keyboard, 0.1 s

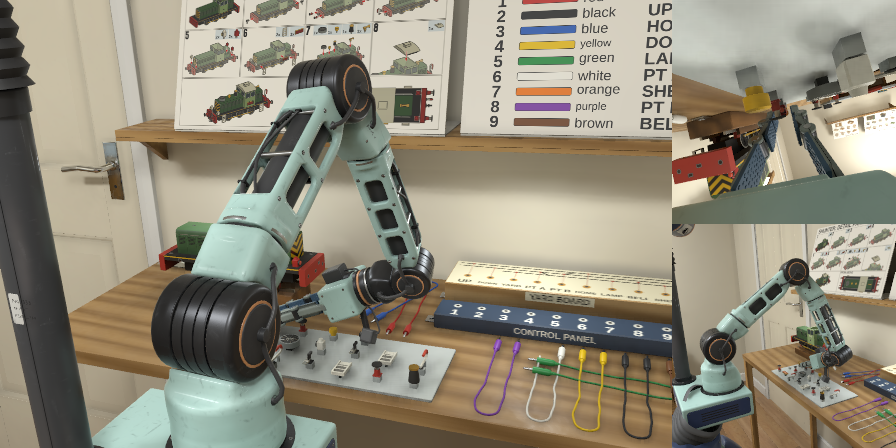R -133 537 1138, -85 40 35, -38 -1 -92, 25. Base. Camera 1376, -2 31 95, 100 5 0

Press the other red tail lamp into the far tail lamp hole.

-
